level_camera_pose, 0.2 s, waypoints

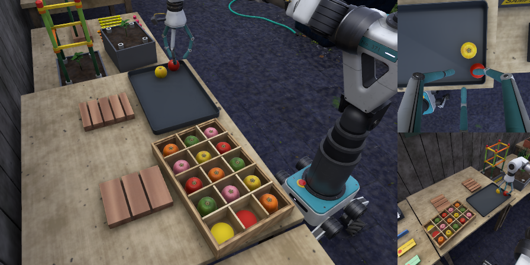R -87 645 1072, -1 100 -1, 16 1 99, 54, tips 0 -33 199, 29 17 199, -29 17 199. Base. Camera 736, 0 71 70, 100 -1 0
R478661518499600499516501599054t500500500i500500500m500500500 B500500500

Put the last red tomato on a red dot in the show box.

R474665528500600500522500597054
